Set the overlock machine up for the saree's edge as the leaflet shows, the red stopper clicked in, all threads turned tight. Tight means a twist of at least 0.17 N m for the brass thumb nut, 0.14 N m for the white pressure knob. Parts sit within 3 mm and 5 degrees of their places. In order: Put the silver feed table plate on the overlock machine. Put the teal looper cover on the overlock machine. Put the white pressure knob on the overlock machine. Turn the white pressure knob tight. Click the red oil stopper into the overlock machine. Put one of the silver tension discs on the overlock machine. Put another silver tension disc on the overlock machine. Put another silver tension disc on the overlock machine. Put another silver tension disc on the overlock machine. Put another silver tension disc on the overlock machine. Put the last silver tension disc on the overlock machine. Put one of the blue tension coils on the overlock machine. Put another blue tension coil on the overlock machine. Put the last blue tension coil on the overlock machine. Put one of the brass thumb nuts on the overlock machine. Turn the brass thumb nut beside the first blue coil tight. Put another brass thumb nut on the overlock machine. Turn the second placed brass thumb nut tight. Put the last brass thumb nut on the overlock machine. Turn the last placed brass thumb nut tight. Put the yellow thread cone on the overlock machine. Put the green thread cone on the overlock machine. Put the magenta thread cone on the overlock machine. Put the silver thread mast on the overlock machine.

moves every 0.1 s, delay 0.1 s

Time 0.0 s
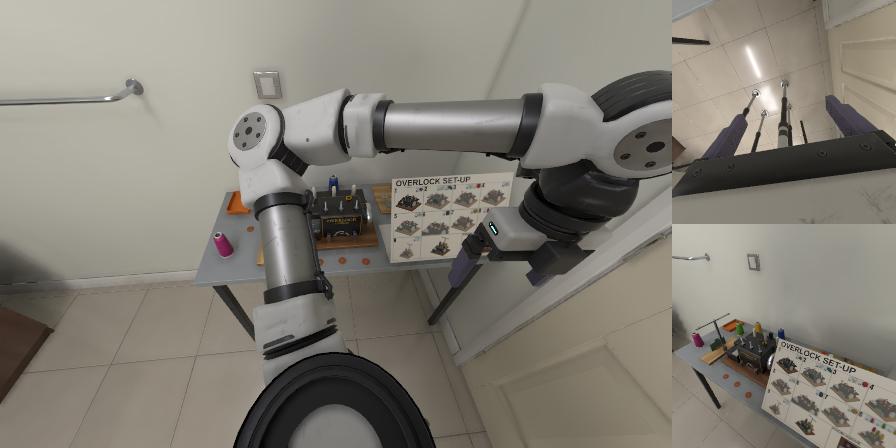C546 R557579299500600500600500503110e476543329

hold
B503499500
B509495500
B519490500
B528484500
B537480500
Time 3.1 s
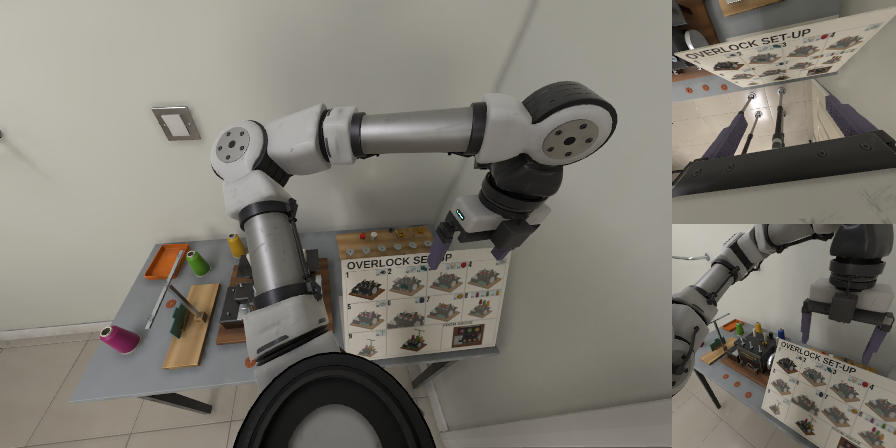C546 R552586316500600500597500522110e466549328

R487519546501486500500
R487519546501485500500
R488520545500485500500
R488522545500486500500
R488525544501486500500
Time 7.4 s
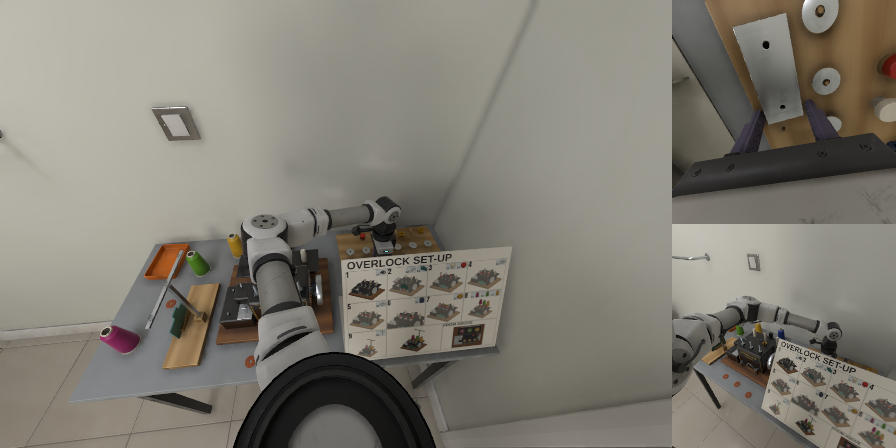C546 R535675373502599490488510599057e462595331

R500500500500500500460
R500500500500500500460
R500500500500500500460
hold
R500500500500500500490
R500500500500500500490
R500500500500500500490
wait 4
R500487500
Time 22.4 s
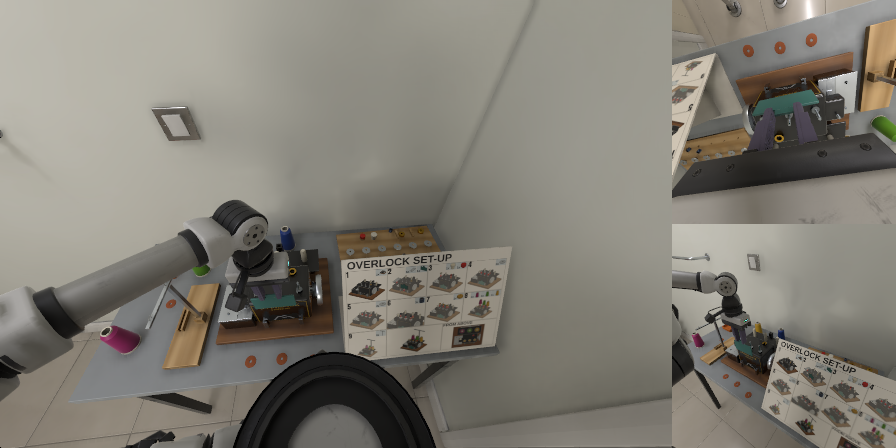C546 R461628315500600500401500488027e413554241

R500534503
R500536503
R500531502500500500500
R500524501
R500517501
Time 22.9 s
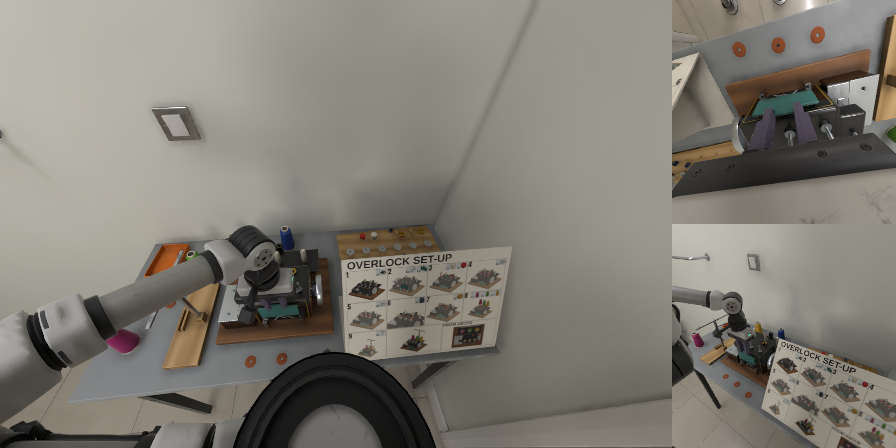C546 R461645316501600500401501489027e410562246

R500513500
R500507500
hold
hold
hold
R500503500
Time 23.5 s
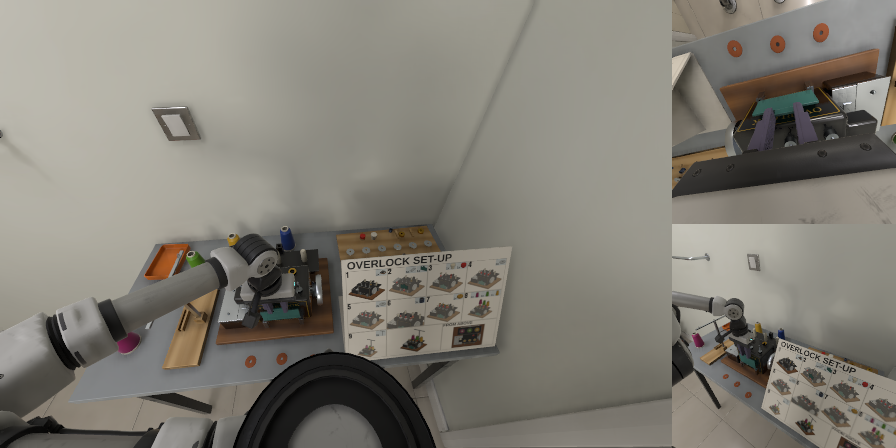C546 R461648316500600500401500489027e410563247

R500507500
R501511501
R501513500
R500516500
R499516500
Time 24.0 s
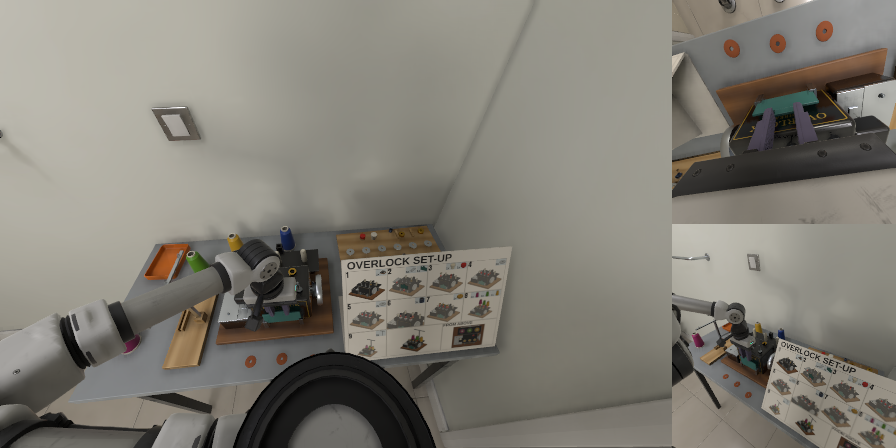C546 R461654317500600500401500489027e409567249

R500513500
R500509500
hold
R500501500
hold
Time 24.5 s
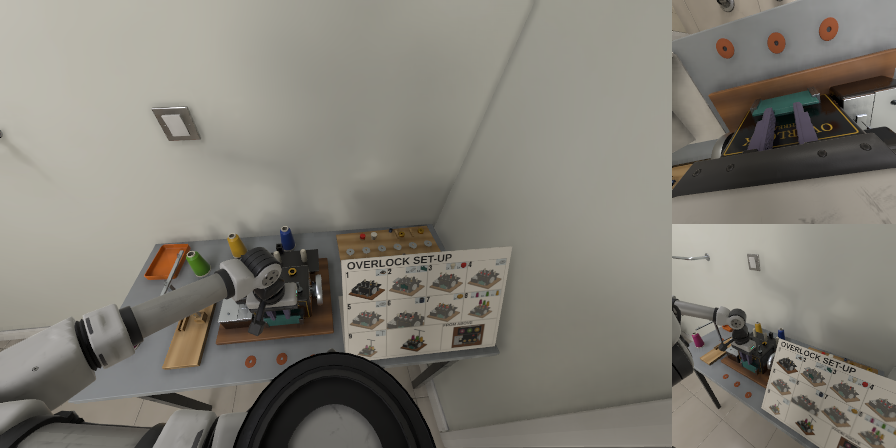C546 R461658317500600500401500489027e409569250

hold
R500500500500500500511
hold
hold
hold
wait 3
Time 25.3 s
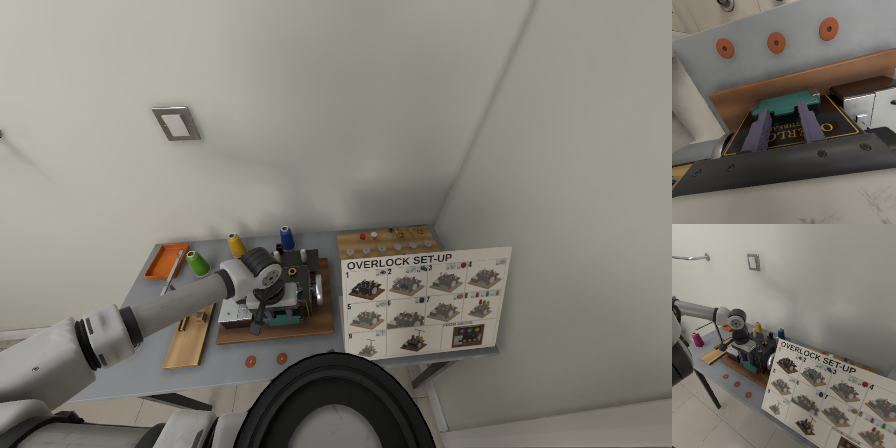C546 R461658317500600500401500489038e409569250

hold
R500487500
R500472500
R500458500e503479489
R500451500
R500451501
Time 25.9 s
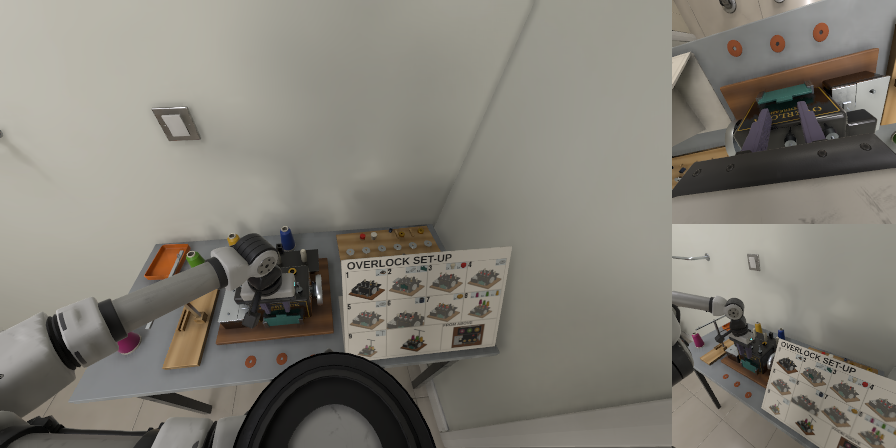C546 R461642317500600500401500489038e411561246

R500457501
R500469500
R500480500
R500491500
R500497500
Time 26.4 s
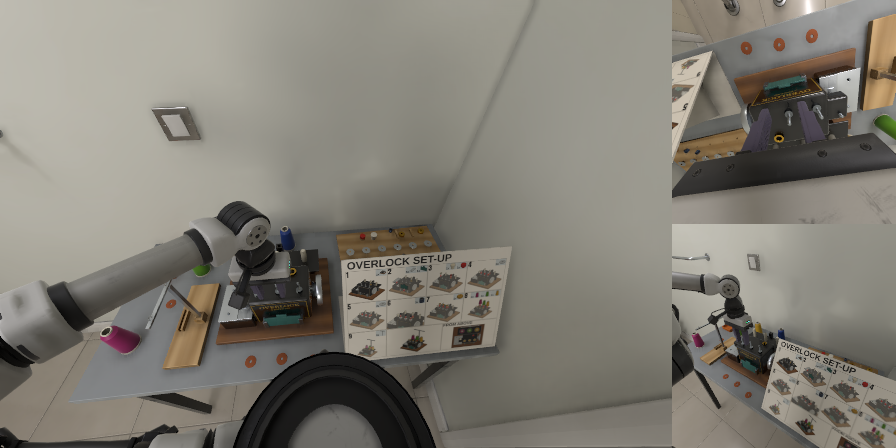C546 R461627316500600500401500489038e413553243

hold
hold
hold
B505494500
B515485500
B523477501
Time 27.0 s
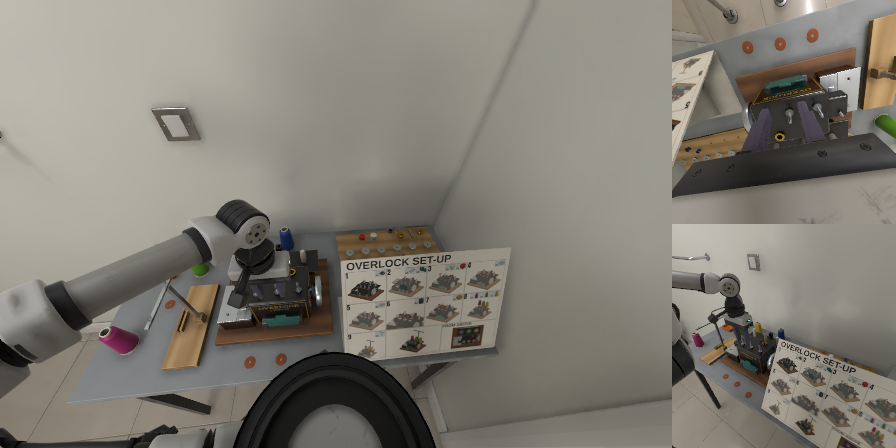C546 R462627317501600500401501489038e413553243

B525476501
B519481500
hold
hold
hold
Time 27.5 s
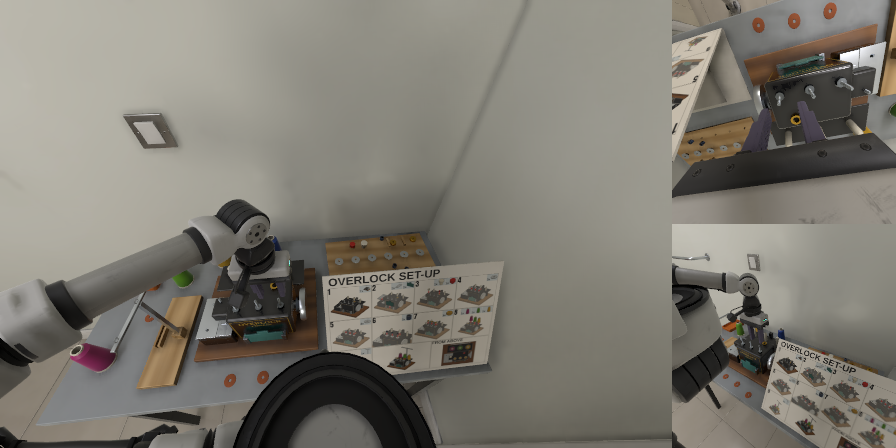C546 R461627316500600500401500489038e413553243

hold
hold
hold
hold
R507501509500508500497
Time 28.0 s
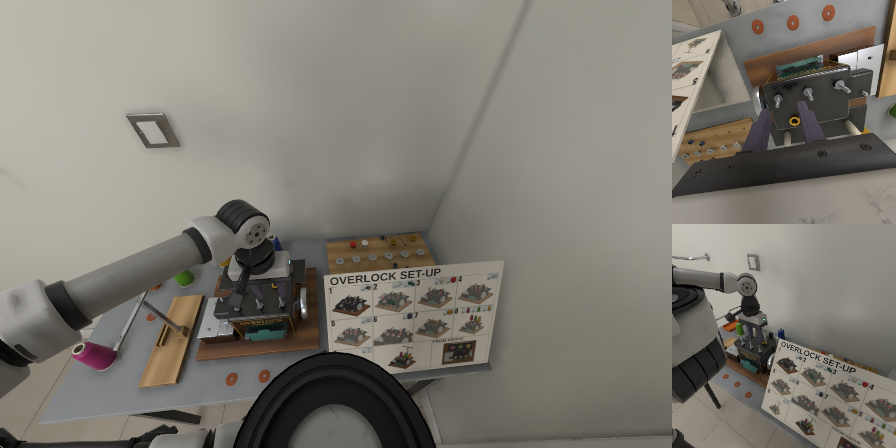C546 R461627317500600500401500489038e413553243

R516502519500517500497
R525503529500527500500
R531503535500533500500
R534504538501536500500
R534507539501537500500
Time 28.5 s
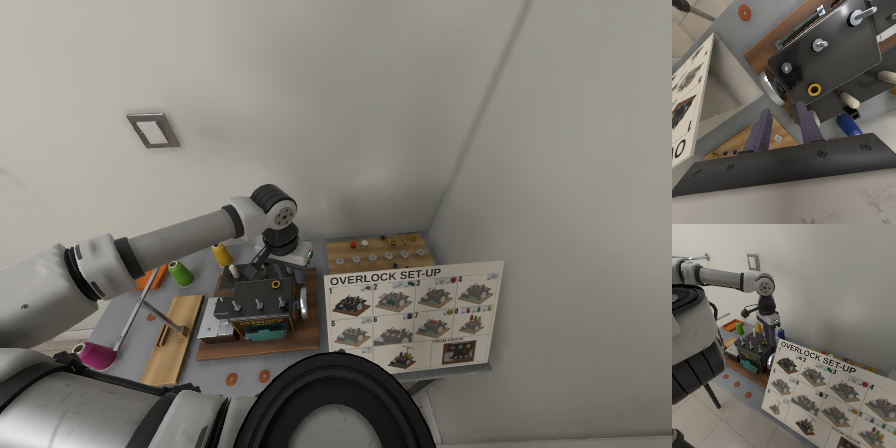C546 R474629332500600499408500538035e414556268

R532511538501537500500
R531515536500537500500
R531518535500537500500
R531521535501537500500
R530523536501537500500
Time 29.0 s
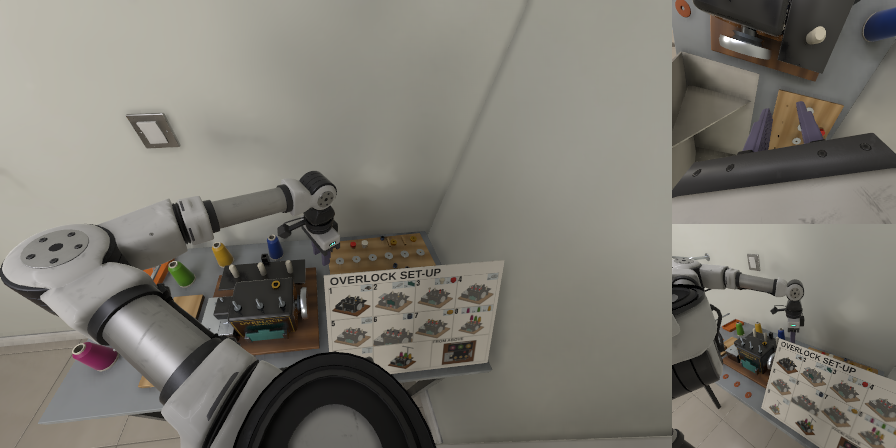C546 R491637352500600499453500588035e423564296

R530523535501537500500
R531523535501537500500
R531523536500537500500
R530522536500537499500
R530522535501537499500
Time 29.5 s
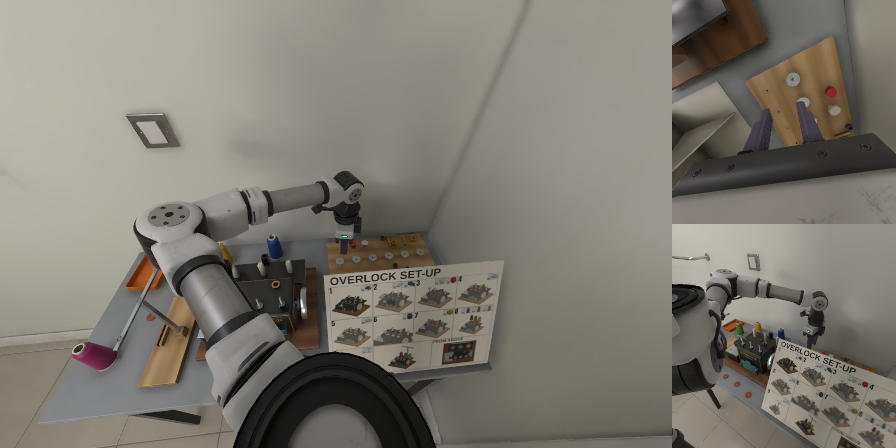C546 R509651373500600499527501596035e439574317

R530522535501537500500
R529522535501536500500
R526520532501532500500
R522516527501527500500
R516511519501520500500
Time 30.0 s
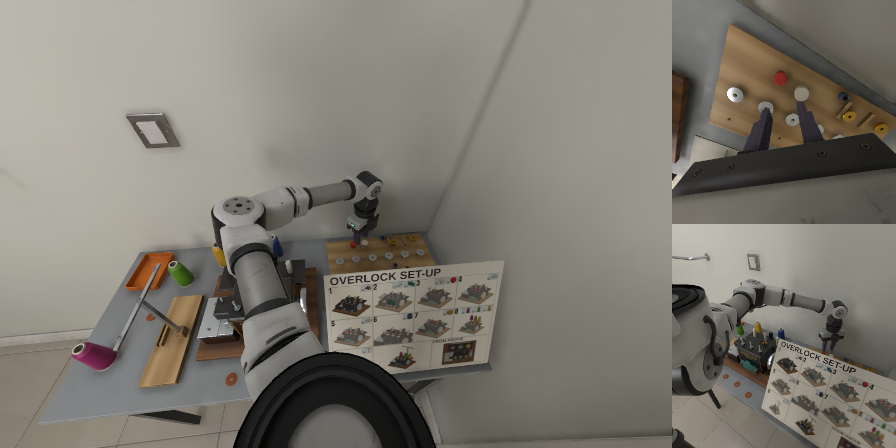C546 R523661389500600500576500565035e457582330

R510507512501513500500
R504503506500506500500
R501501502
hold
R500500500
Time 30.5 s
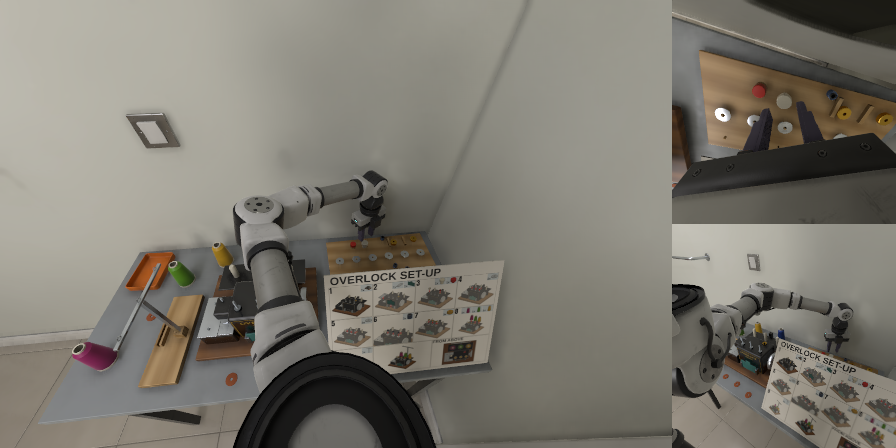C546 R525662391500600499581500559035e461584332

R500501500
R500508500501500500500
R500515499
R501518499
R501516500
R500514500
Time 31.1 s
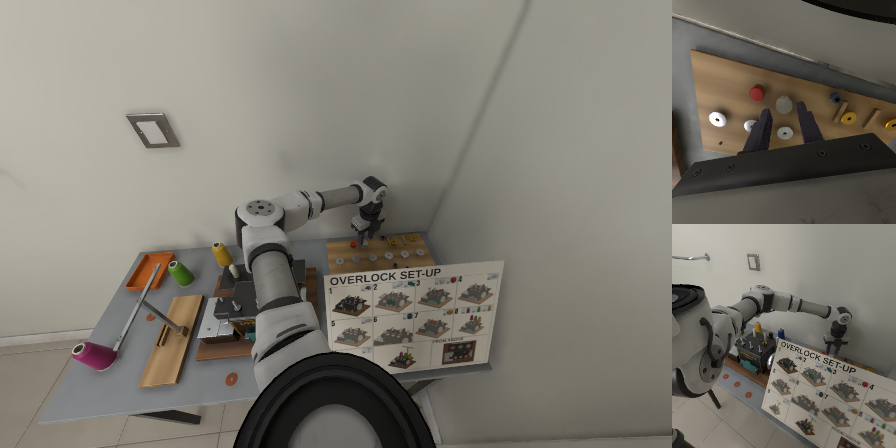C546 R525668391500600500581500559035e462587332

R499511500
R500506500
hold
hold
R500500500500500500465
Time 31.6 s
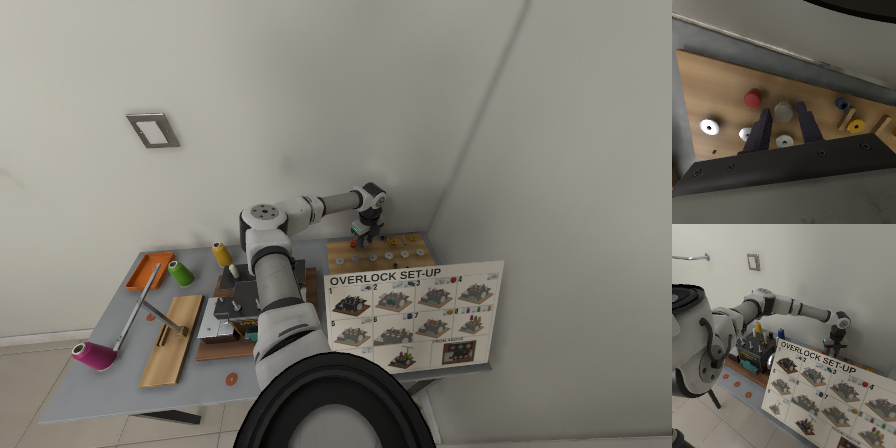C546 R525672391500600500581500559035e462589332

hold
hold
hold
hold
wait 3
R499487499
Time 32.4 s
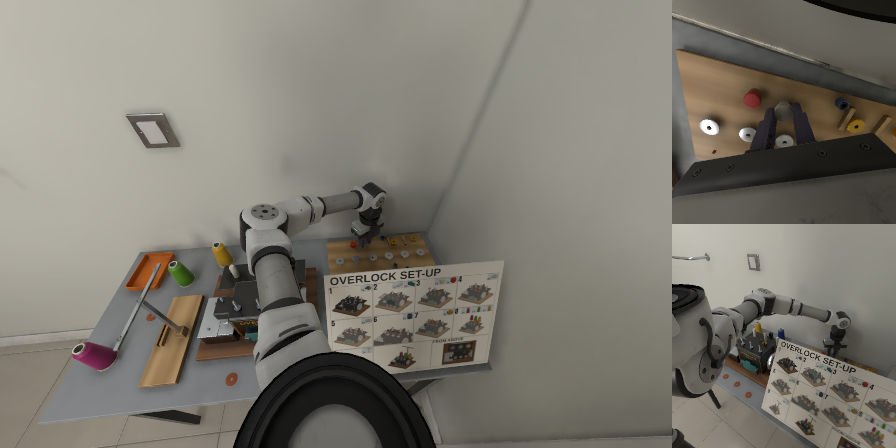C546 R525672391500600500581500559023e462589332

R497475498500498500500
R489471493500486500500
R482476487500472499500e475489488
R476480483500464499500
R473483482499461500500
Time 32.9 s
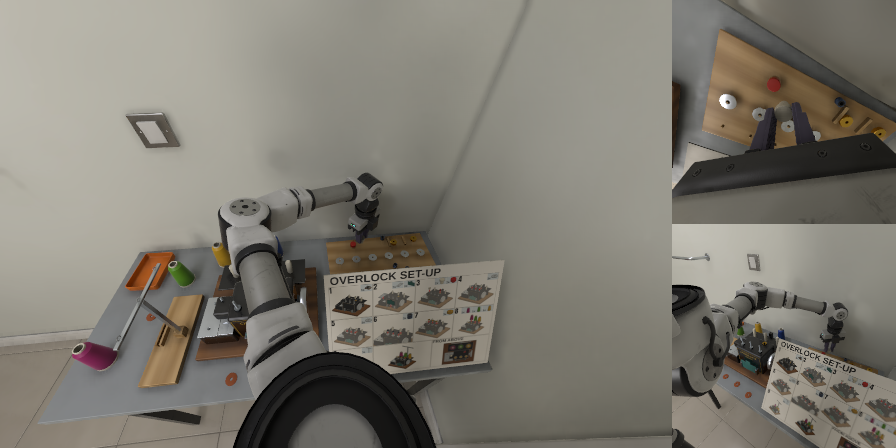C546 R516658385500600501550499587023e453582327

R471485481499459500500
R472485480500459499500
R472485481500459499500
R472485481499459500500
R472485481499460500500
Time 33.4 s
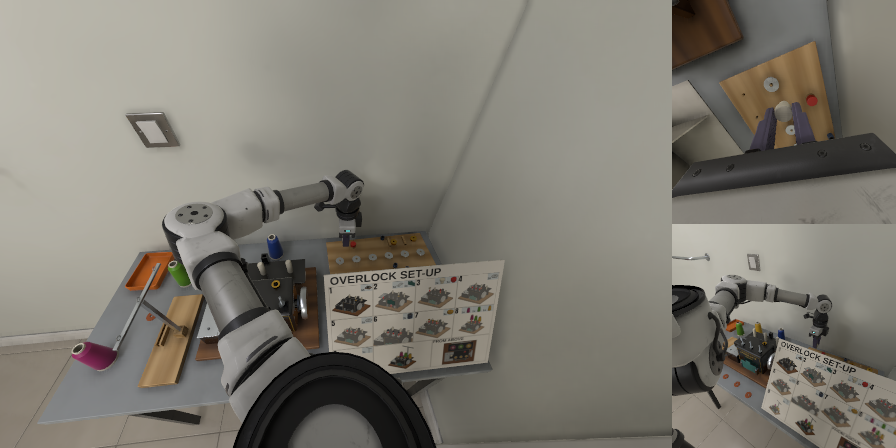C546 R501650375500600501476500597023e438575316

R472485480500460500500
R471485481500459500500e477490474
R472484481500459500500e478491473
R472485481499459500500
R472485481499459500500
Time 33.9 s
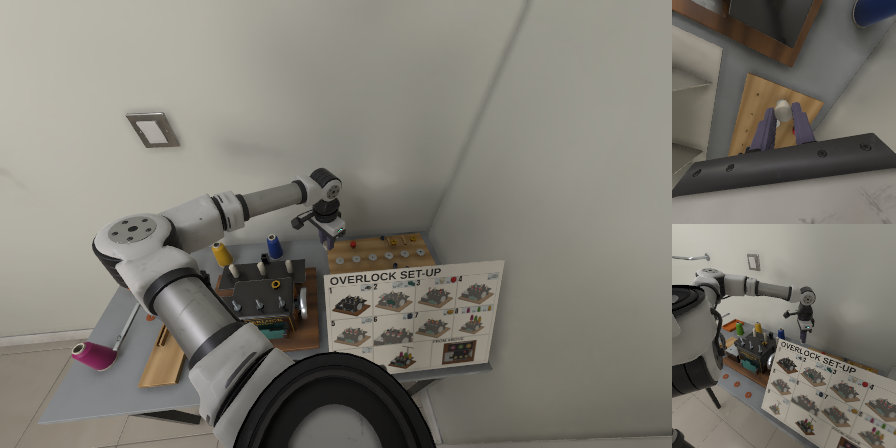C546 R488643365500600501421500561023e426570302

R472485481500460500500
R472485481500460500500
R471486480500459499500
R471487480500459500500
R470489480499459500500
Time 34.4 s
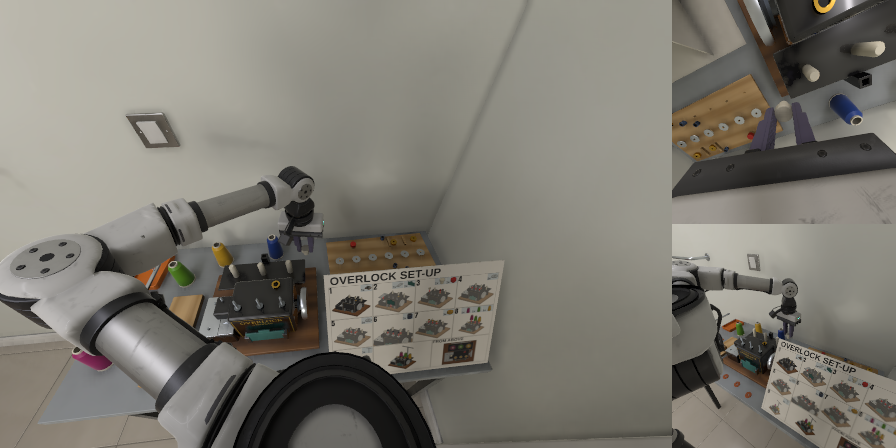C546 R473635354500600501401500490023e417562285

R470491480499459500500
R470493480500459500500
R470495479500460500500
R469496479500460500500e493494465
R469497479500460500500
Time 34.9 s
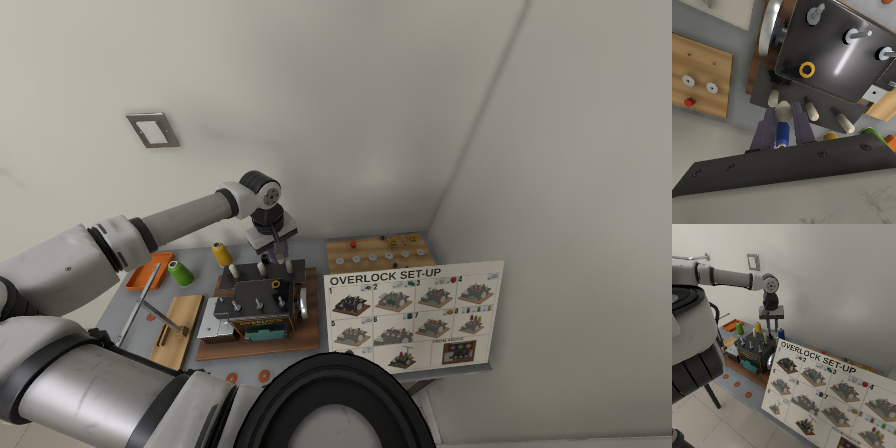C546 R455632342500600501440501420023e413557266

R469499479500459500500
R469500479499459500500
R469501479499460500500
R469502479500460500500
R469502479500460500500
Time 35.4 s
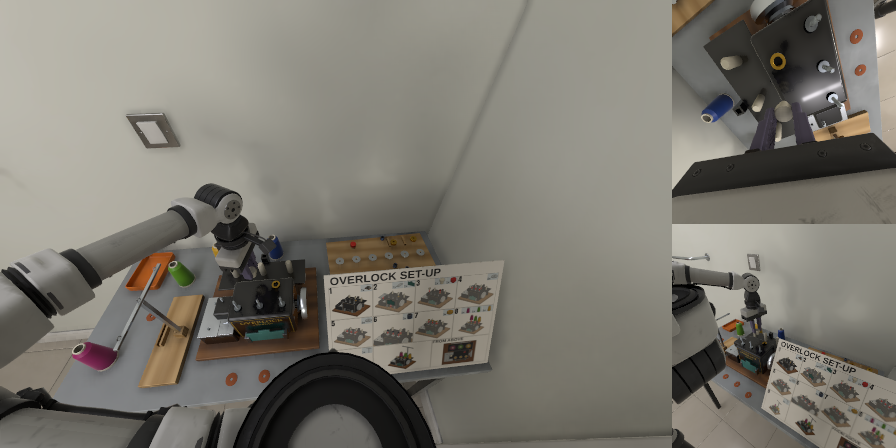C546 R439632331500600500512500401023e413553249

R470501479500461500500
R473501481500465500500
R477502484500470500500e503498480
R483501489500478500500
R489501493499486500500
